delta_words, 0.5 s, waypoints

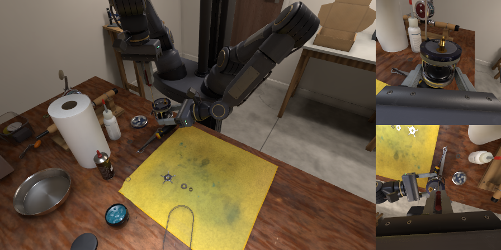R -129 353 586, 8 100 -3, -97 8 25, 11. L -89 523 606, -91 34 25, 27 0 96, 69. Base. Camera 594, 0 69 73, 100 0 0

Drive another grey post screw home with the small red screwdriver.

R left 2 down 2 away 2 tipaway 6 cw 68 tipright 2 close 11 L up 2 tipaway 0 close 10 B500500500
